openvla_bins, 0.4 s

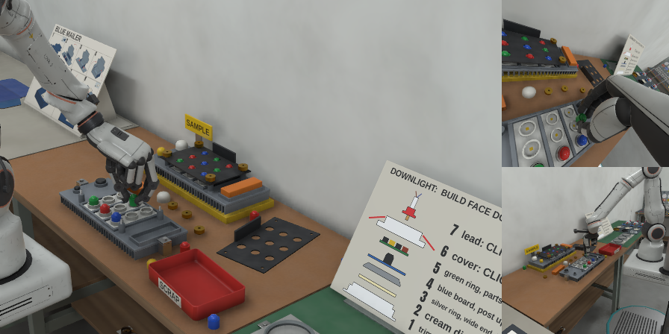R -283 67 1820, 0 91 42, 98 7 -17, 15, tips 22 47 176, 33 84 178, 9 83 177, -14 61 79, -31 59 72. Base. Camera 909, 1 -91 -41

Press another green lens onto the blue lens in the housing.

124 138 132 129 133 129 1 128 128 128 128 128 128 128 128 128 128 128 128 128 128 128 128 128 128
